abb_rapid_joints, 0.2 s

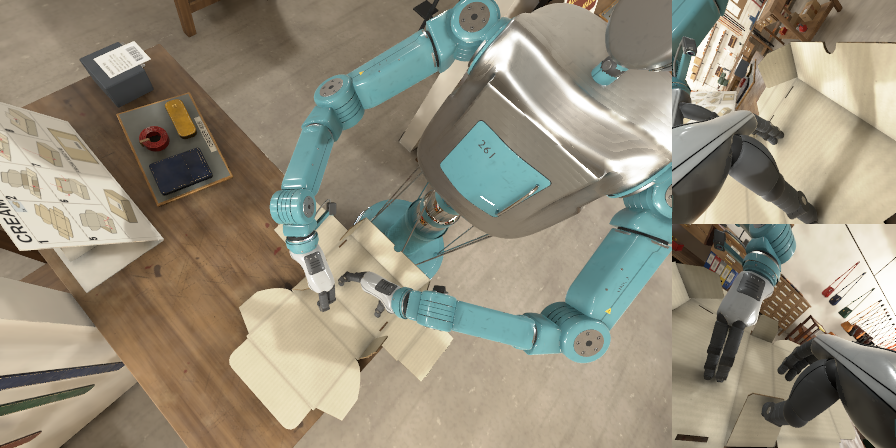R joints 60 24 -52 68 86 -58 -46, 580 -78 75, 8 20 -98, 34 91 22, 45, tips 16 17 124, 21 77 125, 4 77 125. L joints 59 23 -71 85 68 -51 -40, 502 7 14, 25 -1 -97, -4 100 -2, 96, tips 13 10 123, 21 -105 124, 4 -106 125. Torso joints 361. Base. Camera 722 -53 822, -35 -14 -93, -71 69 16
T_ROB_R: MoveAbsJ [60.0,24.3,-52.3,68.4,86.3,-57.8,-46.5], vmax, fine, tool0;
T_ROB_R: g_MoveTo 45.1;
T_ROB_R: Set_thumb [15.5,17.1,123.9];
T_ROB_R: Set_index [21.2,77.0,125.4];
T_ROB_R: Set_middle [4.4,77.3,125.3];
T_ROB_L: MoveAbsJ [59.2,22.7,-71.0,84.8,68.2,-51.1,-39.7], vmax, fine, tool0;
T_ROB_L: g_MoveTo 96.0;
T_ROB_L: Set_thumb [13.2,10.2,123.5];
T_ROB_L: Set_index [20.6,-105.0,124.3];
T_ROB_L: Set_middle [3.6,-105.7,125.5];
Set_torso [361.2];
Set_base [0.0,0.0,0.0];

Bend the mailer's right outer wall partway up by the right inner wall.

T_ROB_R: MoveAbsJ [57.7,28.8,-49.9,70.5,92.5,-56.9,-51.5], vmax, fine, tool0;
T_ROB_R: g_MoveTo 45.5;
T_ROB_R: Set_thumb [15.6,16.6,123.9];
T_ROB_R: Set_index [21.2,77.1,125.4];
T_ROB_R: Set_middle [4.4,76.6,125.3];
T_ROB_L: MoveAbsJ [58.8,22.6,-71.3,83.9,68.4,-51.0,-40.4], vmax, fine, tool0;
T_ROB_L: g_MoveTo 95.8;
T_ROB_L: Set_thumb [15.3,11.6,123.7];
T_ROB_L: Set_index [21.5,-104.4,124.6];
T_ROB_L: Set_middle [3.8,-105.7,125.5];
Set_base [0.1,0.0,0.0];
